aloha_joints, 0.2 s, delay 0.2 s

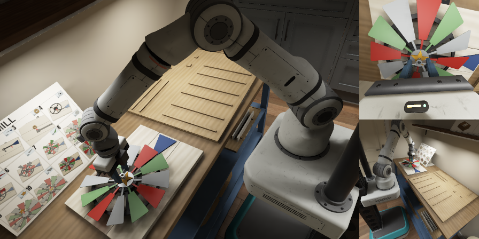R joints -47 38 91 0 51 -152, 456 431 94, -1 0 -100, 32 -95 0, 37. Torso joints 512. Base. Camera -30 615 744, 51 -50 -70, -78 -61 -13
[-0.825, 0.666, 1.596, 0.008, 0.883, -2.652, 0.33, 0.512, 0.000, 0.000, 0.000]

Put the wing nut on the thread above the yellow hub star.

[-0.825, 0.674, 1.598, 0.008, 0.872, -2.652, 0.00, 0.512, 0.000, 0.000, 0.000]
